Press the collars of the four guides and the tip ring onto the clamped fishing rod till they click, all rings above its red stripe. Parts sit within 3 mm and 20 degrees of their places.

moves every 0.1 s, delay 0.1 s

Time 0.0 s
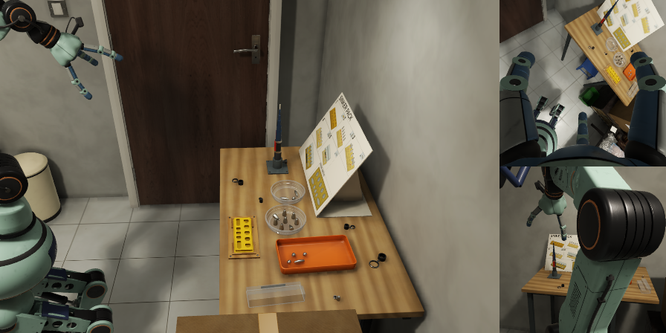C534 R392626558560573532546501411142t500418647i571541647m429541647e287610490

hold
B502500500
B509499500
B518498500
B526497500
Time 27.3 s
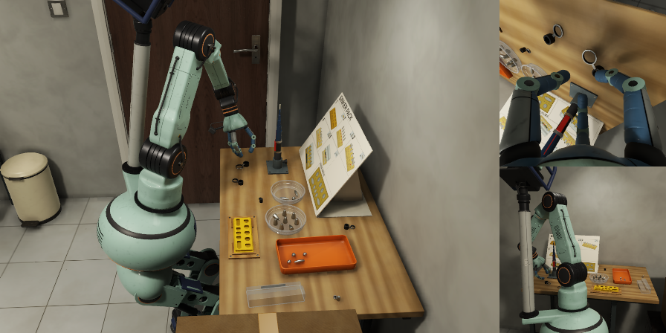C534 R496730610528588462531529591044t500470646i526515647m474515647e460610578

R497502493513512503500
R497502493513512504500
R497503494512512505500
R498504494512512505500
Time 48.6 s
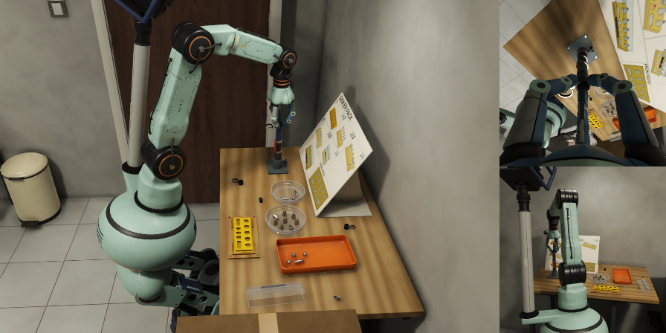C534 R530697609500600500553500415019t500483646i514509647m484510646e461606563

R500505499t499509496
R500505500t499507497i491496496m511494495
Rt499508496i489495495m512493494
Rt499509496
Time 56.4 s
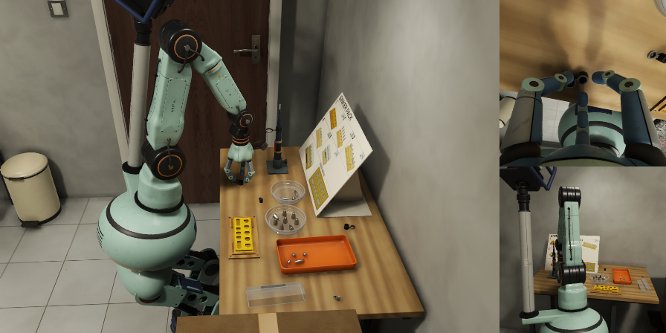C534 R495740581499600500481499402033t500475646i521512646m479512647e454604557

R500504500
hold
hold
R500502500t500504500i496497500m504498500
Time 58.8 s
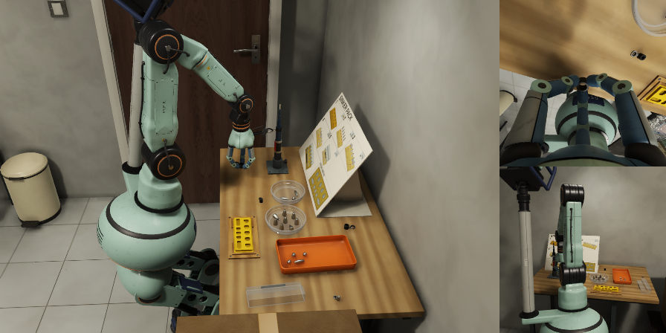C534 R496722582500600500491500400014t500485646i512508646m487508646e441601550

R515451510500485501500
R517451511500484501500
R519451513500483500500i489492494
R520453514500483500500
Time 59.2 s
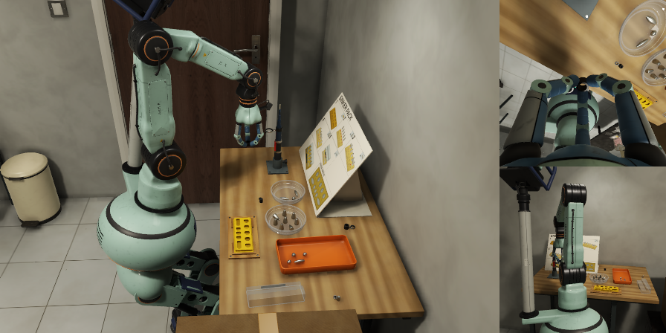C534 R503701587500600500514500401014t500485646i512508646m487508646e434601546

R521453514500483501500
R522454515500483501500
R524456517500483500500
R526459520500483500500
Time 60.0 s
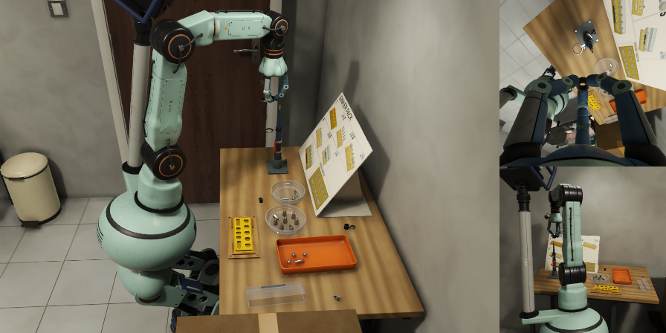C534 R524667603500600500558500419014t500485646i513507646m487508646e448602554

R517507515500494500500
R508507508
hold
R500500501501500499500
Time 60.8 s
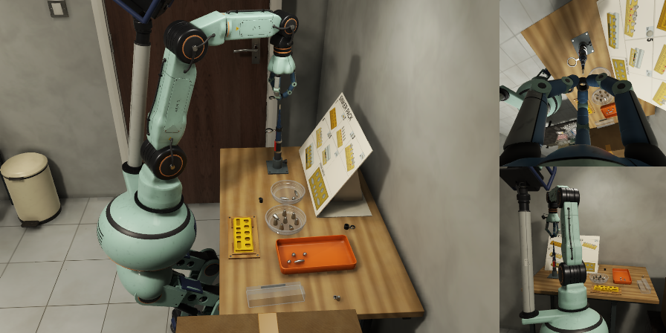C534 R530669608500600501564500423014t500485646i513507646m487508646e456604560

R500517500
R501524500500501500500
R501528500
R500530500
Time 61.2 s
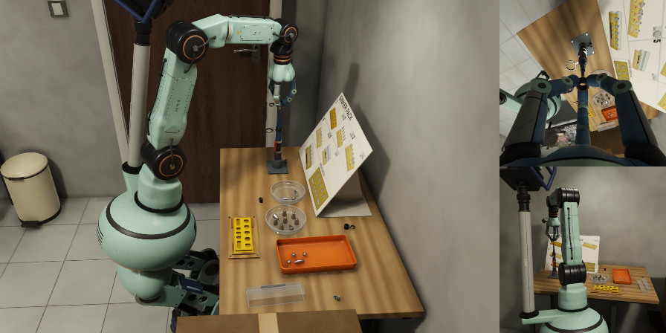C534 R530675608500600501563500423014t500485646i513507646m487508646e457605560

R500529500
R500525500
R500519500
R500510499
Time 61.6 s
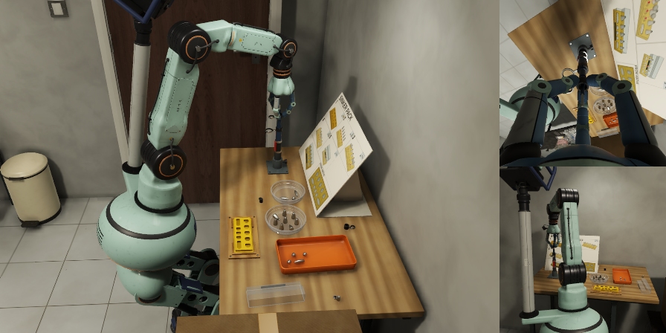C534 R530688608500600500563500422014t500485646i513507646m487508646e458605561

hold
R500500500
hold
Rt500512494i486490491m516491490
R500502501499498500500t500519490i478486484m524486483
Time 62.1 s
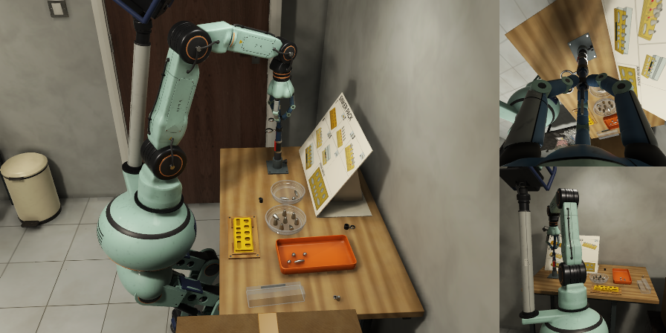C534 R530690608500600501563500422014t500485646i513507646m487508646e459605561

R500504501499497500500t500521488i475484481m526485481
R500505501
R500506500
R500505500i475485482
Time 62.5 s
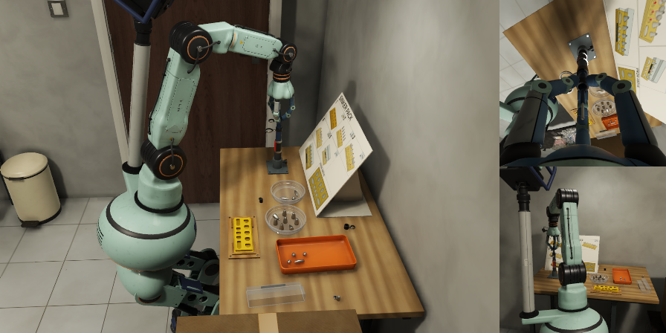C534 R530692609500600500565500424013t500486646i513506645m488507645e459606562

R500505500
R500505500
R500505500
R500505500
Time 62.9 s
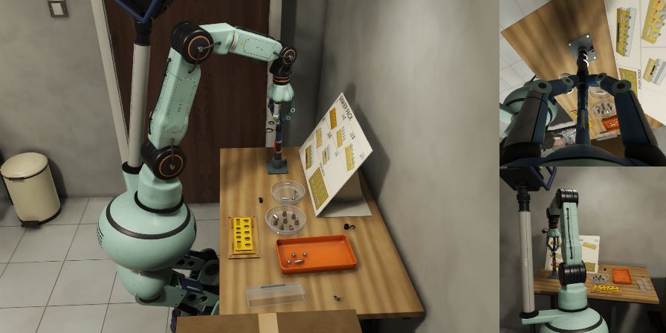C534 R530694609500600500565500424013t500486646i512506645m488507645e460606562

R500505500
R500505500
R500505500
R500506500
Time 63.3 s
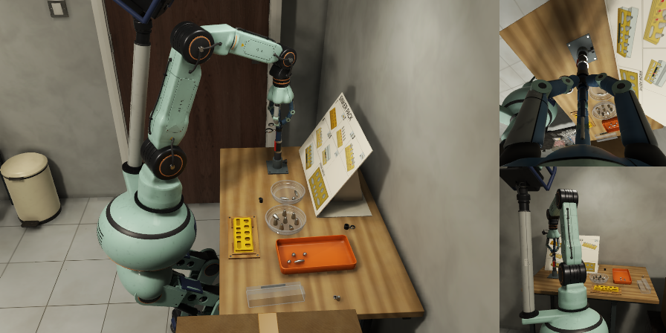C534 R530696609500600500565500424013t500486646i512506645m488507645e460606562

R500507500
R500507500
R500508500
R500509500
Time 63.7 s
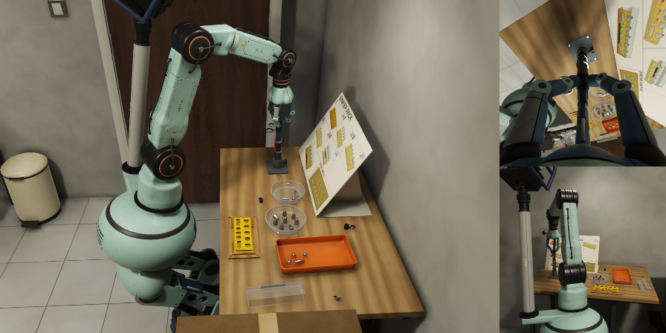C534 R530697609501600500565500424012t500486645i513506645m488507645e461606562

R500510500
R501500500500500500500i474486481
hold
hold
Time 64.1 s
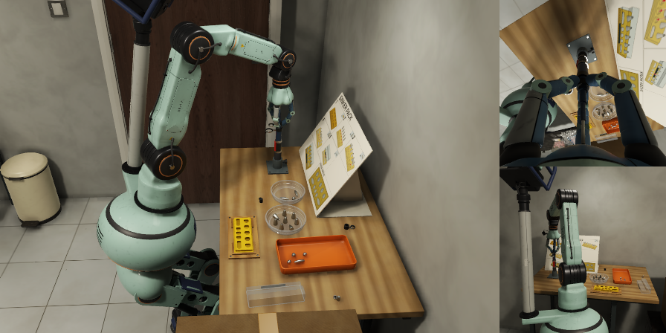C534 R530697608501600500565500424012t500486645i513506645m488507645e460606562

hold
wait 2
R500499500500500501500
R500497500
R500497500500500500500
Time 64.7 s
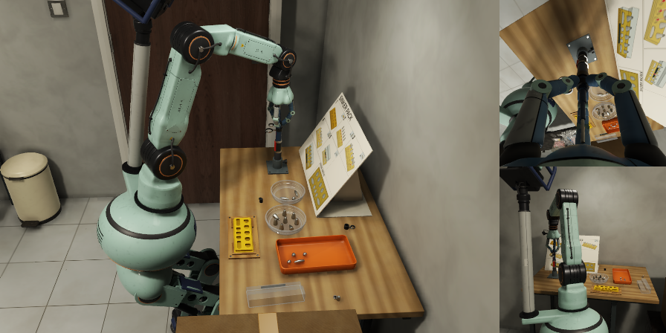C534 R530697609500600500565500424012t500486645i513506645m488507645e461606562

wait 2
R500499500t500511495i486492492m514492492
R500500500t500501500i499500500m501500500
R500499500t500498500i502501500m498501500
R500497500t500496500i503502500m497502500
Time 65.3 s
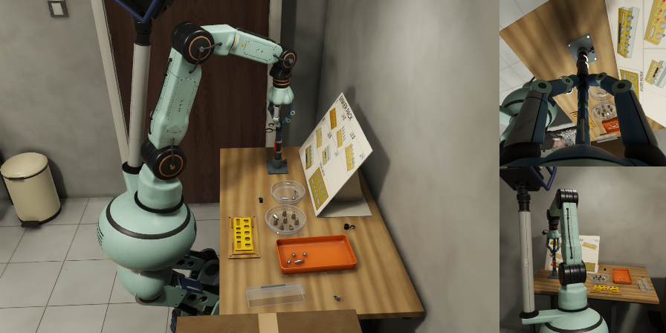C534 R530697608500600500565500424014t500485646i514506646m487508646e461606562

R500487500t500496499i503502499m497502499
R500475500
R500462500t500498500i502502500m498501500
R500455499t500498501i502502501m497501501
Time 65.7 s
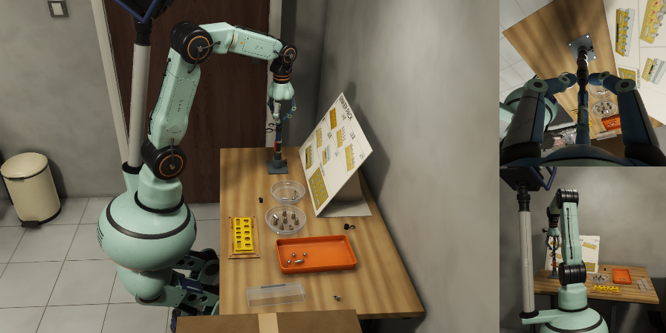C534 R530693609500600500565500424021t500481646i516508645m484510645e459606561

R500452498500501500500t500498501i502502501
R501454495500503500500m498501501
R506464486500505501500
R511477475500506501500t500499500
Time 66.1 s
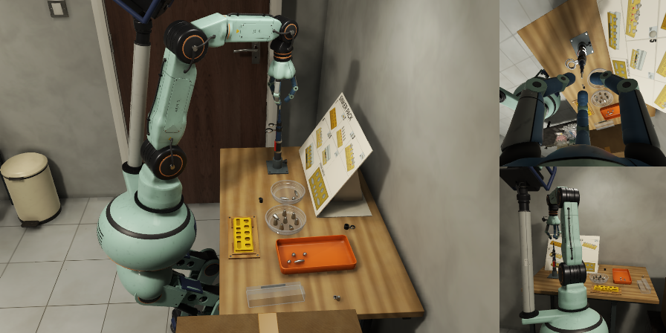C534 R530673608501600500564500423027t500479646i519510646m482511646e456604559

R516491464500507501500
R519502456500508500500
R520511454500509500500
R520515455500510500500
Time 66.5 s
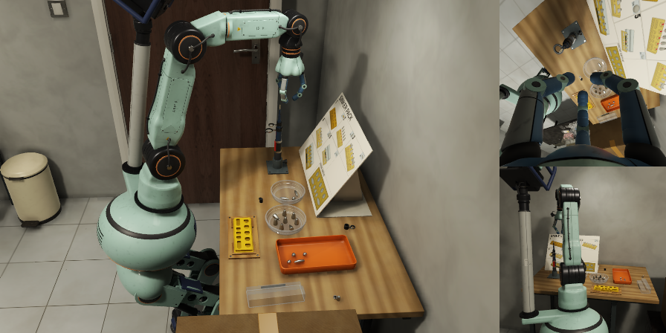C534 R537665593500600501555501417028t500478646i519511646m481511646e456604558

R519518455500510500500
R519520455500511500500
R519521455500511500500
R520520455500510500500
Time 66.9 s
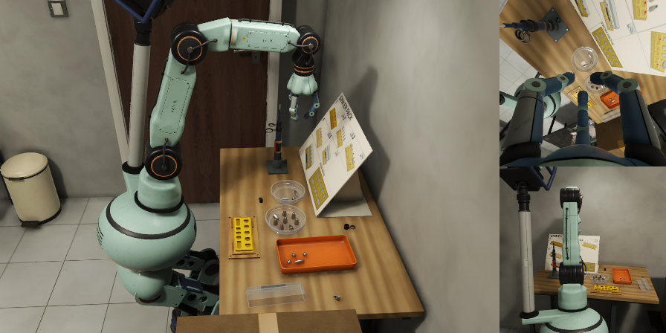C534 R545672573499600503541503409028t500477646i519511646m481511646e459605557

R520519455499511501500
R520519456499511500500
R520520456500511500500
R519520455500511500500
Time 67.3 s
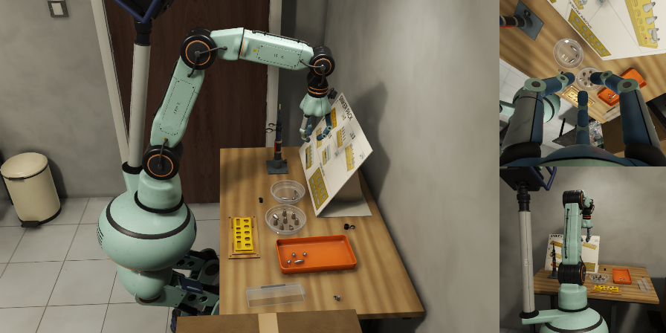C534 R554681553498600503526504404028t500477646i519511646m481511646e468608554

R519519456500511500500
R519520455500511500500
R521521456500511501500
R521522457499511501500
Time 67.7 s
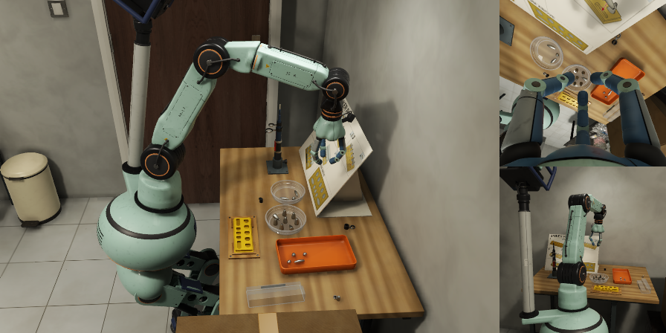C534 R562690533498600505509505401028t500477646i519511646m481511646e479613548

R522524458499511500500
R522526461500510500500
R521528469500509500500
R521530477500508500500
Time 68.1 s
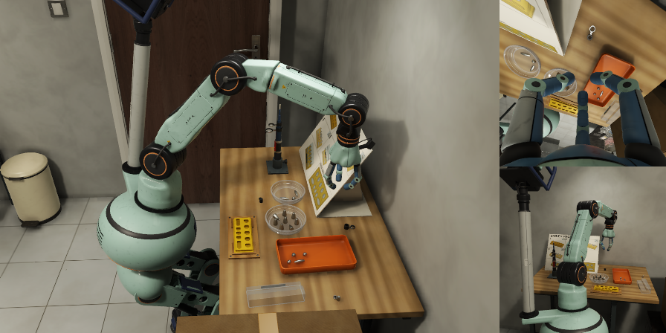C534 R571699517498600506495505400028t500477646i519511646m481511646e492622539

R520532489500507500500
R518533501500507500500
R514532514499507500500
R511528524499506500500
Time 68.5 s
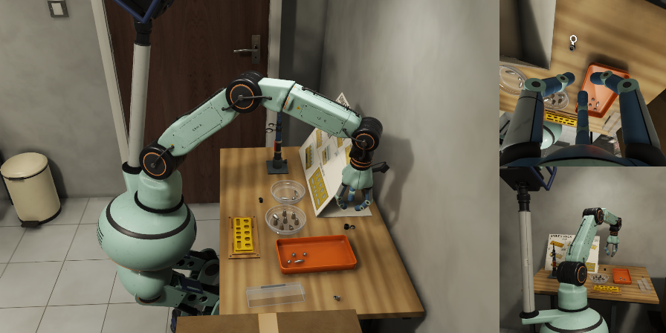C534 R580714509497600507482506402028t500477646i519511646m481511646e501632534

R506520524500505500500
R503514519501504500500
R502506510
hold
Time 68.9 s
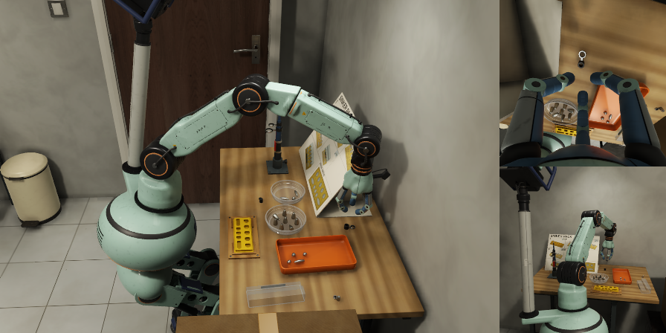C534 R583724519497600507474506404028t500477646i519511646m481511646e505635538

hold
hold
R498510500500502500500
R497522500499504500500
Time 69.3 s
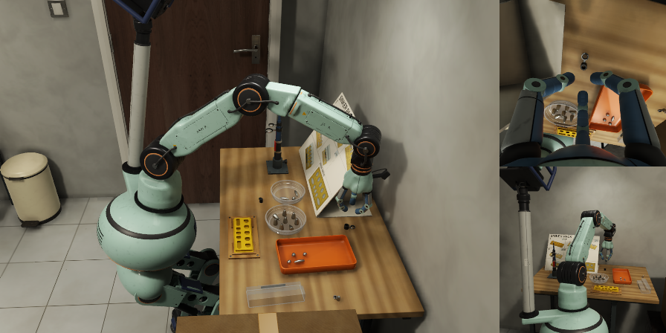C534 R584724520497600507473506404028t500477646i519511646m481511646e505635538

R497532500499506500500
R498537501500507500500
R499533501500505500500
R499524501
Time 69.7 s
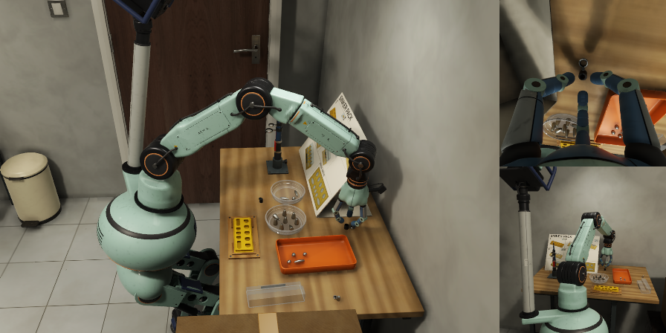C534 R582739520497600507465505407028t500477646i519511646m481511646e507638538

R499512501
hold
hold
hold
R500502500t500505500i496498500m503498500
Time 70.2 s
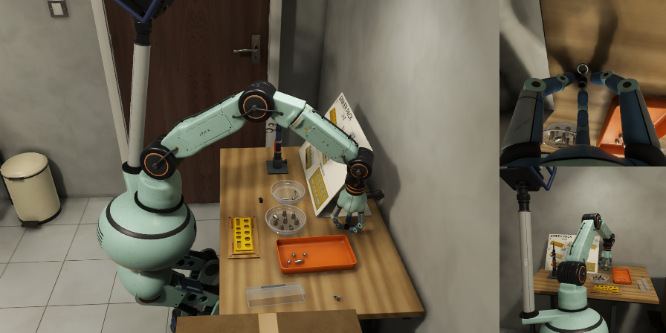C534 R582743520498600506464505407028t500477646i519511646m481511646e509640538

R499504500
Rt500505500m504498500
Rt500505500i497498500m504498500
Rt500505500i497498501m504498500
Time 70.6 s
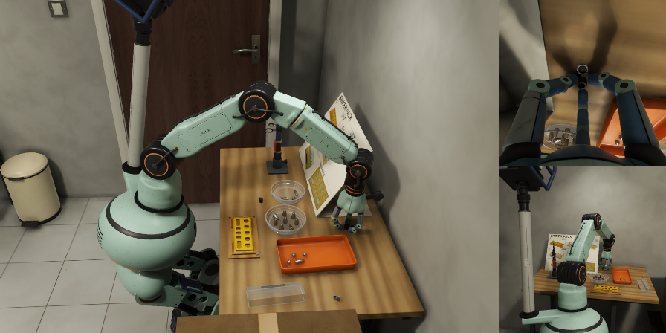C534 R582744520498600506464505407019t500483646i515509646m484509646e509640538

Rt500505500m504498500
Rt500505500i497498501m504498500
R500500501t500501499i498499499m502499499
R500493500t500504497i494497496m506496496
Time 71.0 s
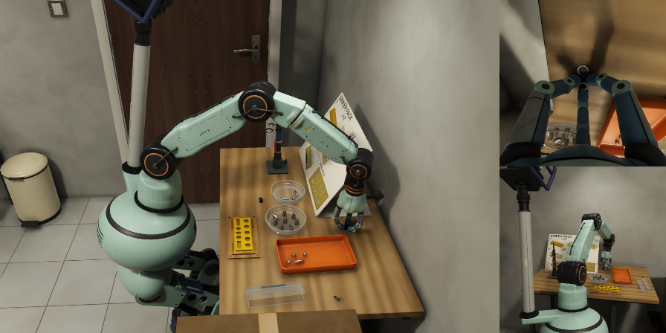C534 R582744520498600506464505407013t500487647i514508647m487508647e509640538

R500485499t500508495i489494493m510493493
R500478498t500509495i488493493m511493493
R501477499i489494494
R501485499t500508496
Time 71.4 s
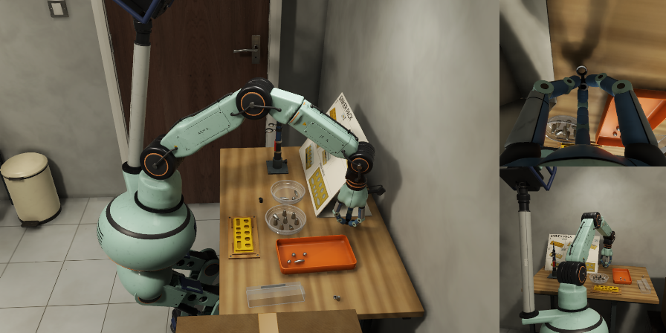C534 R582737520498600506464505407010t500488646i512506645m488507646e507638538

hold
R500500500
hold
R499499499500499500500
R498492493500495500500
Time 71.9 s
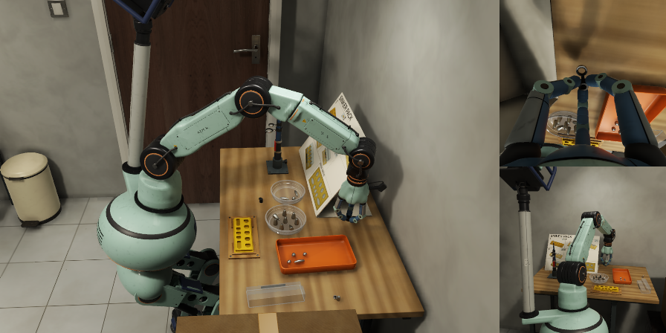C534 R582734520498600506464505407010t500488646i512506645m488507646e506637538

R495483486500491499500
R491472480500484499500
R487464479500479499500
R484459482500476499500
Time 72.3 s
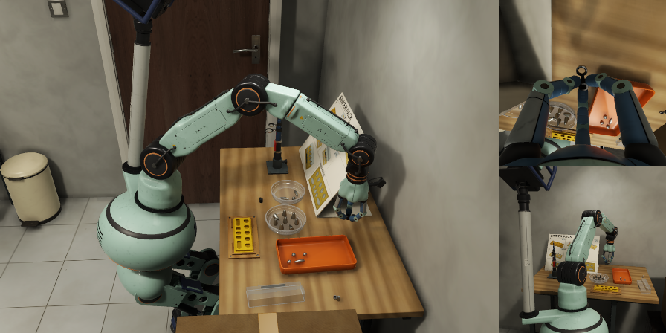C534 R581729515498600506474505404010t500488646i512506645m488507646e503634536

R481457490500475499500
R480458502499474499500
R478460513499473499500
R477464524500471499500
